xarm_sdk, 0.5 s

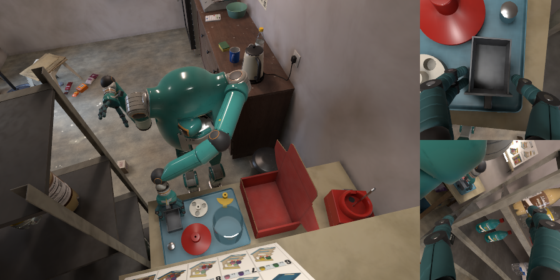R 1 -375 301, 97 5 -23, 22 -47 86, 126, tips 0 -75 146, 12 74 147, -12 74 147. L 431 -215 34, 41 0 -91, 1 -100 1, 77, tips 0 47 145, 12 -47 147, -12 -47 147. Base. Camera 849 -73 1132, -58 11 -81, 26 97 -6
right.set_servo_cartesian([1.2, -374.6, 301.1, 104.8, -27.6, 85.7])
right.set_gripper_position(850)
right.move_thumb(0.0, -74.9, 145.6)
right.move_index(11.5, 73.7, 146.7)
right.move_middle(-11.5, 73.7, 146.7)
left.set_servo_cartesian([431.0, -214.5, 33.9, 179.3, -24.5, 1.1])
left.set_gripper_position(518)
left.move_thumb(0.0, 47.3, 145.4)
left.move_index(11.5, -46.7, 147.0)
left.move_middle(-11.5, -46.7, 147.0)
base.move(0.0, 0.0, 0.0)

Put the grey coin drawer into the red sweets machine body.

right.set_servo_cartesian([1.3, -374.5, 301.1, 104.8, -27.6, 85.7])
right.move_index(11.5, 73.6, 146.8)
right.move_middle(-11.5, 73.6, 146.8)
left.set_servo_cartesian([431.0, -214.3, 34.1, 179.1, -24.4, 1.2])
left.set_gripper_position(318)
left.move_thumb(0.0, 15.7, 139.6)
left.move_index(11.5, -17.1, 142.4)
left.move_middle(-11.5, -17.4, 142.4)
base.move(-0.2, -0.1, 0.0)
